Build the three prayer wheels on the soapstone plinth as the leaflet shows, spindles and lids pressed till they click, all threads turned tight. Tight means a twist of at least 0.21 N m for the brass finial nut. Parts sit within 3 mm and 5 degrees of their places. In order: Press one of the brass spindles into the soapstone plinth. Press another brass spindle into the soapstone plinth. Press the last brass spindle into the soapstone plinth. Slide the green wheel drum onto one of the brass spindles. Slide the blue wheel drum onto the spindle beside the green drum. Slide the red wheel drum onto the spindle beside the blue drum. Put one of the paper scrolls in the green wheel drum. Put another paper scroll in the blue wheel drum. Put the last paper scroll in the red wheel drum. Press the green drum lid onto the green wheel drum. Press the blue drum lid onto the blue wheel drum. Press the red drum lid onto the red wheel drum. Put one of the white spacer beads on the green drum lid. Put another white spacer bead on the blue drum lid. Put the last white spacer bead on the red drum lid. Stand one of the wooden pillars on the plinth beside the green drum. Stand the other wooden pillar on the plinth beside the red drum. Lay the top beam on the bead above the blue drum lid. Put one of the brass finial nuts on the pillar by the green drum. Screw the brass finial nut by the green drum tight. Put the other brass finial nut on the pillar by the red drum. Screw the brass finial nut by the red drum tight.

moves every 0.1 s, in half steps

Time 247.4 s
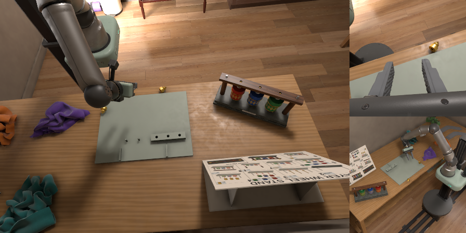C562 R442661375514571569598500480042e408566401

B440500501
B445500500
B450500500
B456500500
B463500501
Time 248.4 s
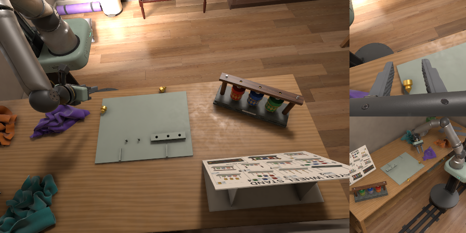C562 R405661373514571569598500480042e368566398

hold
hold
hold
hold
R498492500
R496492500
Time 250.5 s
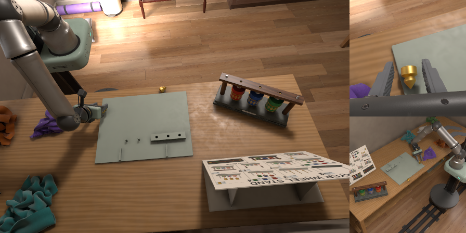C562 R403697373511571570599500484042e373583383

R500524502500494500500
R500524502e494518484
R500524500e488518483
R500522498e495516486
R502518500e501514492
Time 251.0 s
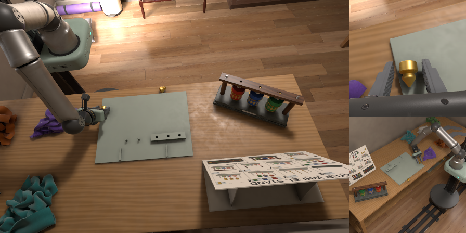C562 R403703373510571570599500486042e372588379

R502510500e502508496
R500504500e500502498
hold
R500500502500498500473
hold
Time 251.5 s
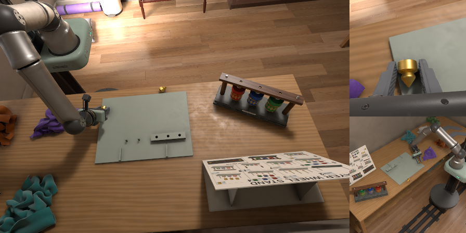C562 R403704374509571570599500487027e372589379

R500500500500500500500
hold
hold
hold
R500486500498500500500
R500470498494500501500
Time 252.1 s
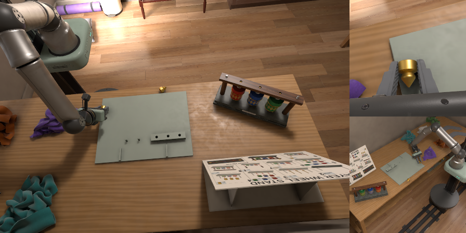C562 R403702373510572569599500486027e372588379

R504452496482498502500
R509440489472498503500
R519434486468498501500
R524436481468498501500
R522452484468498503500
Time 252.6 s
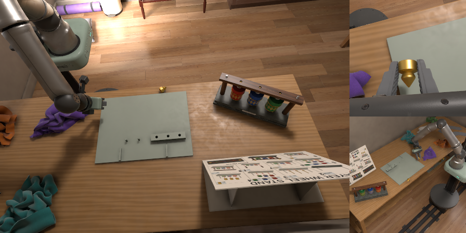C562 R407687370507588548599499488027e372571394

R518468484466498503500
R518472482464498502500
R522470480464498502500
R528464479464498502500
R534460476464498502500
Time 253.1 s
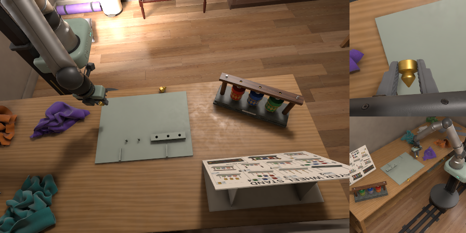C562 R413678364504599516600498491027e374560409

R536456474462498502500
R536456474462498504500
R538454474462498504500
R538454474464498502500
R538454474464498502500
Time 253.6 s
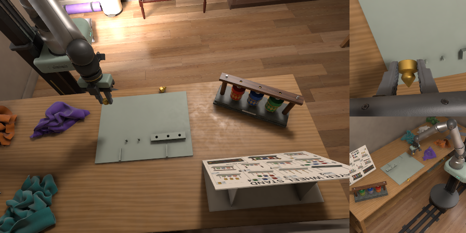C562 R423666357501598481600498493027e377554423

R536454474462498502500
R532460477462498502500
R526466481464498502500
R520474482464500504500
R518478484464500504500
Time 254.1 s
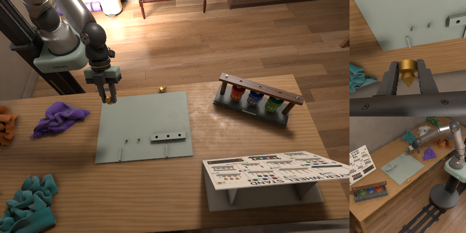C562 R430656351498586449600499495027e381552434

R526482481464498502500
R530486481468498501500
R523500486474498503500
R511512491480498502500
R504510496488500501500
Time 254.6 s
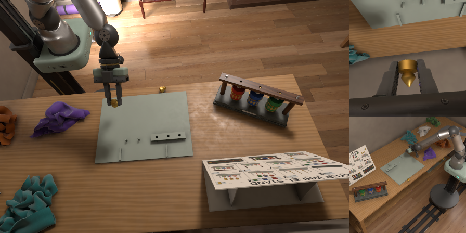C562 R436656347498571430600500497027e392556442

hold
hold
B501500500
B504500500
B509500500
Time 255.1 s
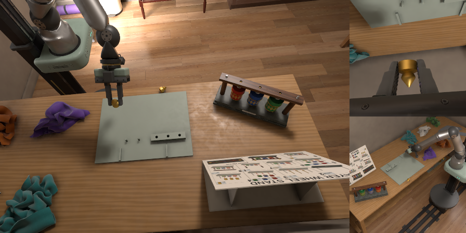C562 R437655347497571429600500497027e394556443

B516500500
B523500500
B529500500
B534500500
B540500500
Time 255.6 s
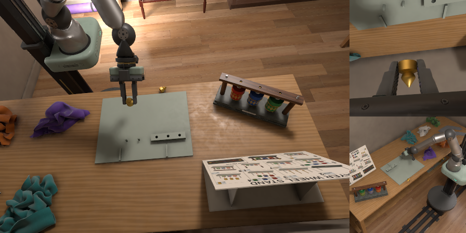C562 R452656348497571429600500497027e407556444

B546500500
B551499499
B555499499
B559500500
B563500500
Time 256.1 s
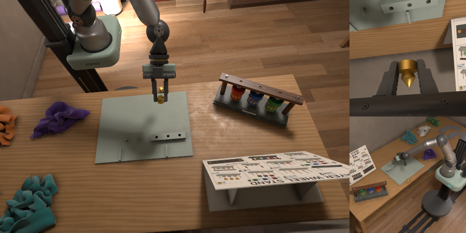C562 R482655350497571429600500497027e436556445

B566500500
B568500500
B569500500
R500500500 B571500499
B572500499
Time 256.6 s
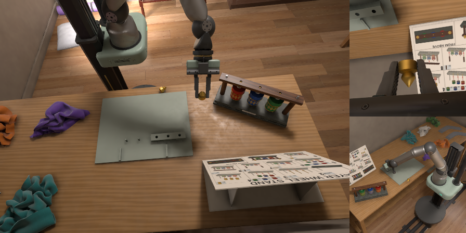C562 R520656352497571429600500496027e473556448

B572500500
B572500500
B571500500
B569500500
B566500500
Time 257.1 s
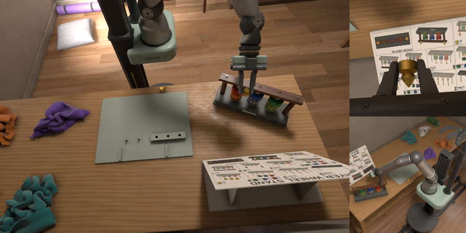C562 R558656355497571429600501496027e512556450

B564500500
B561500499
B557500499
B552500500
B547500500
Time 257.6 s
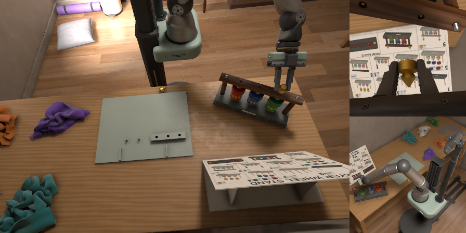C562 R590656357497571429600501496027e545556452

B542500500
B536500500
B530500500
B524500500
B519500500
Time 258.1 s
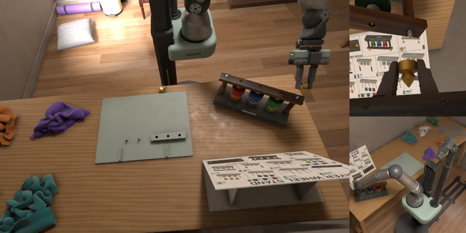C562 R607656358497571429600501496027e564556453

B512500500
B505500500
hold
hold
hold
hold
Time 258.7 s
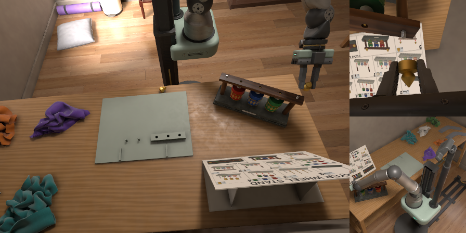C562 R609656358497571429600500496027e567556453

R500488500
R500482500
R496512496
R493546495500498500500
R496550496
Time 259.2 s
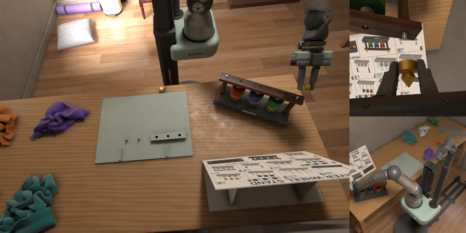C562 R608659357497571429600501497027e569558453

R498534498
R498518500
hold
hold
hold
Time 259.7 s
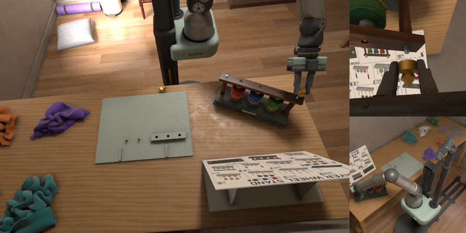C562 R608663357498571429600500497027e572560453

R502508498500500498500
R500518498
R500522498
R500520500
R500516500
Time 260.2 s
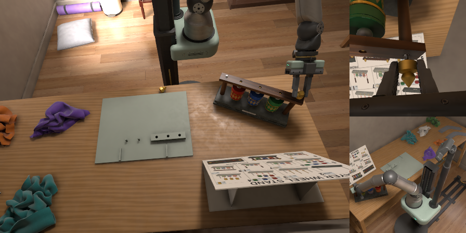C562 R608668357498571429600500497027e576562454

R500514500
hold
hold
R500500500500500500500
hold
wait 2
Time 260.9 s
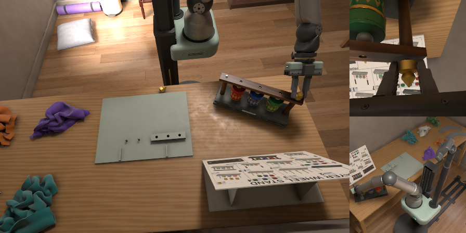C562 R608669357498571429600500497027e577563454

R500500500500500500512
hold
hold
R500504500512500499500
R500506500526500499500
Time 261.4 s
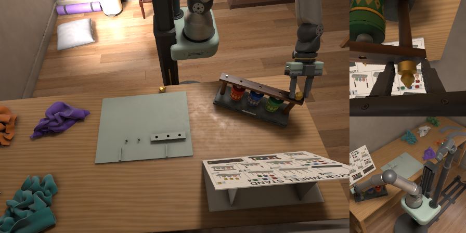C562 R608669357498575434600500497039e575562451

R498502496534502501500
R500502500536500500500
R500500502536498498500
R500498504534500499500
R500498502534500499500
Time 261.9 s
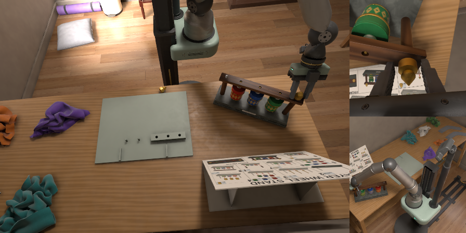C562 R608669357499592461600500497039e560559432

R500500502536500498500
R500500502536500498500
R500500502534498501500
R500502502534498501500
R500500502534498499497
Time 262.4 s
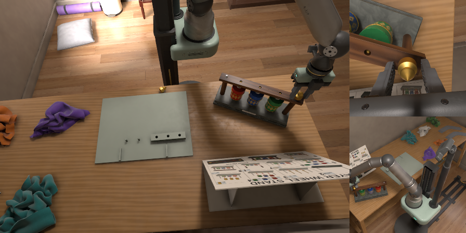C562 R608669358500600493600500497039e554564419

R500500502522480500500
R500500500508456501500
R500500500502462500500
hold
R500500500500498500500
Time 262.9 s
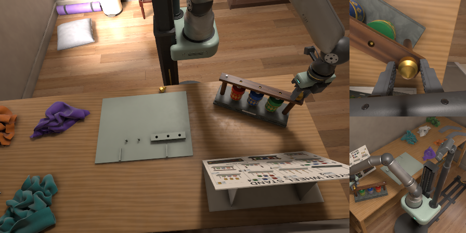C562 R608669358501600500598499520036e552566413

R500500502500500500478
R500500500
hold
hold
R502500500500504500500
R502500500500536500500
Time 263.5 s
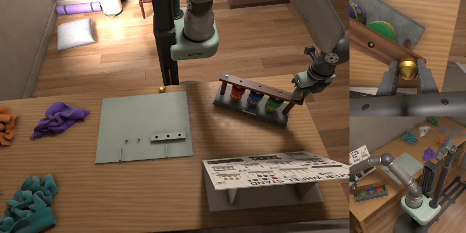C562 R608669358501600500599499516027e552566413

R500500500500576500500
R500500500500596500500
R500500500500602500500
R502500500502602500500
R502500500502602500500
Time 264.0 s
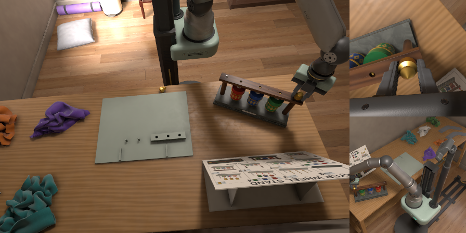C562 R608669358501600500572500431027e557566418

R502500500500602500500
R502500500500602500500
R502500500500602500500
R502500500502602500500
R502500500502602500500
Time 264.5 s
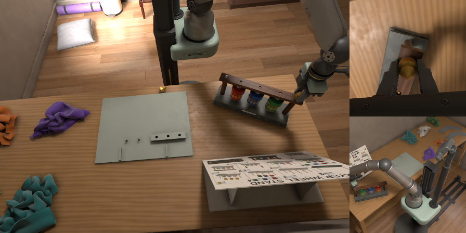C562 R608669358501600500484500401027e563566423

R502502500502602500500
R502502500502602500500
R502502500502602500500
R502502500500602500500
R502502500500602500500
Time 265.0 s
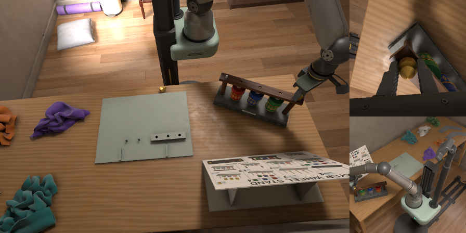C562 R608669358500600500409500458027e569567427

R502502500502602500500
R502502500502602500500
R502502500500602500500
R502502500500602500500
R502502500500602500500
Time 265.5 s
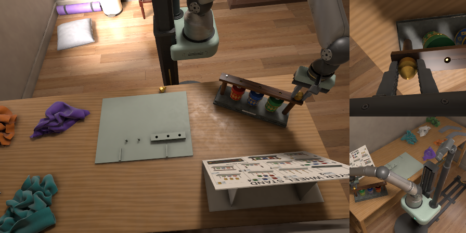C562 R608670358500600500414500551027e576570432

R502502500500602500500
R502502500500602500500
R502502500500602500500
R502502500500604500500e532520521
R502502500500602500500
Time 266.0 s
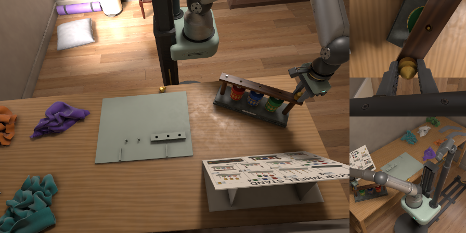C562 R608670358500600500495500600027e584574437

R502502500500602500500
R502502500500602500500
R502502500502602498500
R502502500502602498500
R502502500500602500500
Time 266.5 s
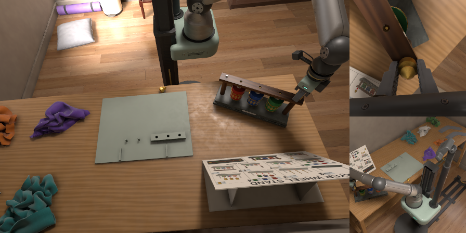C562 R608670358501600500579500561027e591580441

R500502500500600500500
R502502500502568500500
R502502500502526500500
hold
R502502500500500500500
hold
R500500500500500500500
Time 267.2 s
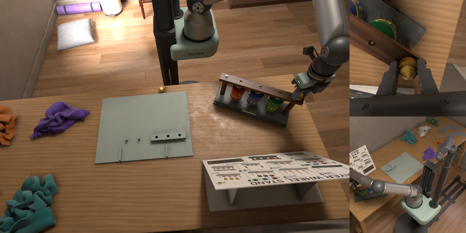C562 R608670358500600500597500524027e594583443

hold
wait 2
R500500500500500500510
R500500500500500500509
R500500500500498500500
R500500500500470500500
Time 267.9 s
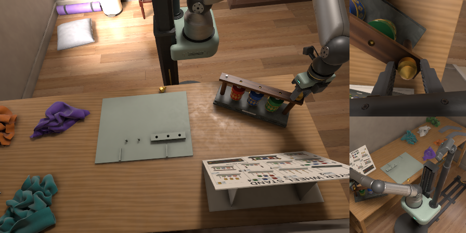C562 R608670358500600500596500527037e594583443

R500502500500428500500
R500502500500404500500
R500500500500396500500
R500500500500396500500
R500500500500396498500
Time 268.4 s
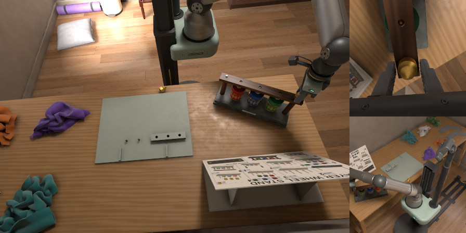C562 R608670358500600500537500593036e588577439

R500500500500396498500
R500498500498396500500
R500500500498396500500
R500500500500396500500
R500500498500396500500
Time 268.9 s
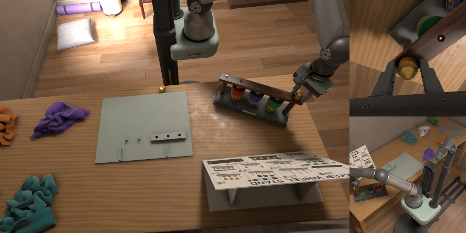C562 R608670358500600500442500582036e580572435

R500500500500396500500
R500500500500396500500
R500500500500396500500
R500498500500396500500
R500500500500396500500
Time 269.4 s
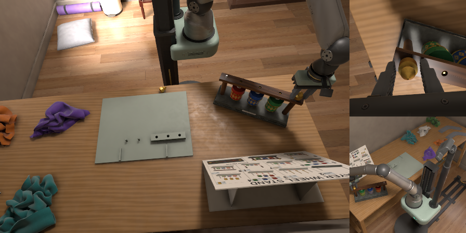C562 R608670358500600500400500496036e573568429

R500500500500396500500
R500500500500396500500
R500500500500396500500
R500500500500396500500
R500500500498396498500
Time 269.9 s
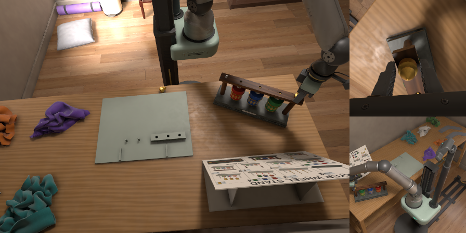C562 R608670358500600500449500414036e566566424

R500500500498396498500
R500500500500396500500
R500500500500396500500
R500500500500396500500
R500500502498396500500
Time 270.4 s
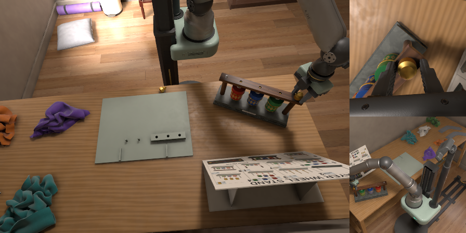C562 R608670358501600500544500410036e559566419

R500500500498398500500
R500500500500396500500
R500500500500396500500
R500500500500396500500
R500500500500396500500
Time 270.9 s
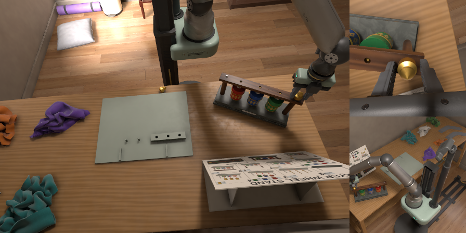C562 R608670358500600500599500488036e553566414

R500500500500396500500e484502486
R500500500498396500500
R500500500498396500500e471506477
R500500498500424500500
R500500498500466498500e482506484
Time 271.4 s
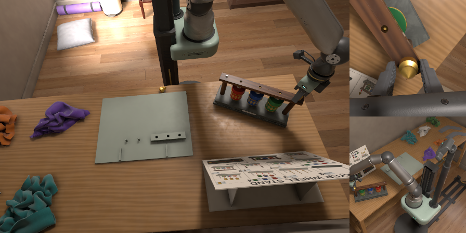C562 R608670358500600500576500565036e547567409

hold
R498500500500500500478
hold
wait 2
R500500500500502500500
R500500500502528500500
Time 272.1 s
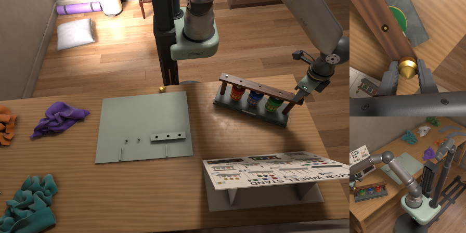C562 R608670358501600500575500566027e546568408

R500500500502570500500
R500500502500598500500
R500500502500604500500
R500500502502604500500
R500500502502604500500
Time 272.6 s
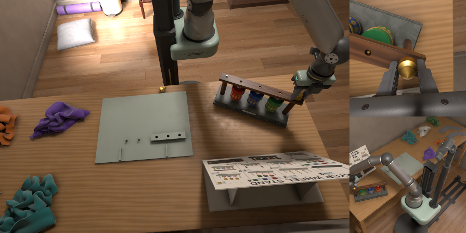C562 R608670358500600500599500488027e552566413

R502500502502604500500
R502500502500604500500
R502500502500604500500
R502500502502604500500
R502500500502604500500
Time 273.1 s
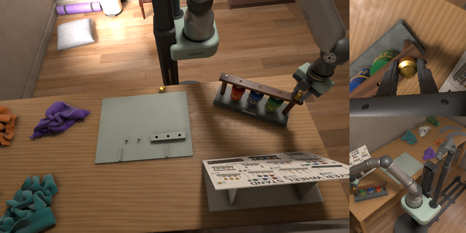C562 R608670358500600500544500410027e558565418

R502500500500604500500
R502500500500604500500
R504500500500604500500
R504500500500604500500
R504500500500604500500
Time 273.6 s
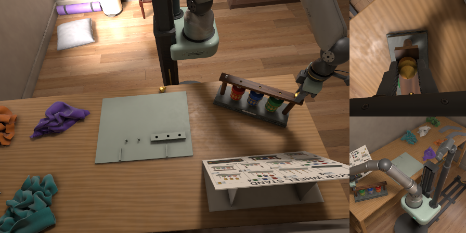C562 R608670358500600500449500414027e564566423

R502500500500604498500
R502500498500604498500
R502500498502604500500
R502500498502604500500
R502502498500604500500
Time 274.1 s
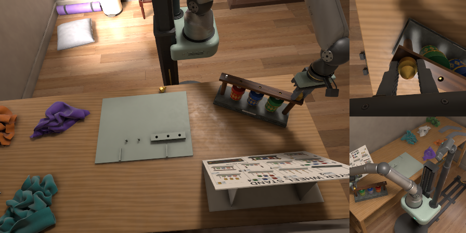C562 R608670358500600501400500496027e571568428

R502502498500604500500
R502502498500604500500
R500502498500604500500
R500502498500604500500
R500502498500604500500
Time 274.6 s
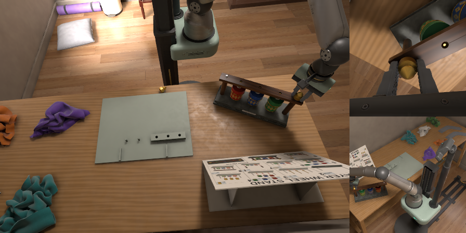C562 R608670358501600500442500581027e578570433

R500502498500604500500
R500502498500604500500
R500502500500604502500
R500502500500604502500
R500502500502604500500
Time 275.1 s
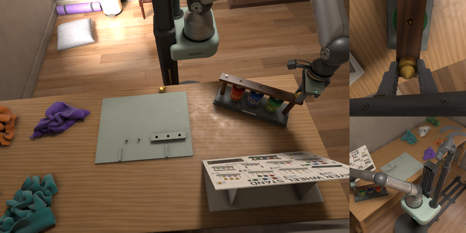C562 R608670358500600500536500593027e585575438

R500502500502604500500
R500502500502604500500
R500502500500604500500
R500502500500578500500
R500502502502534500500
